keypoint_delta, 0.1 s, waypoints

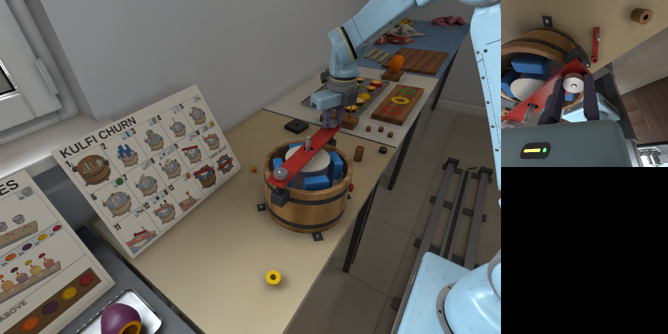R 209 363 644, 0 100 0, 91 0 42, 29. Base. Camera 564, -4 62 78, 100 6 0

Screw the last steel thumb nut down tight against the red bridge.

R502502499487500502513500492 B500500500
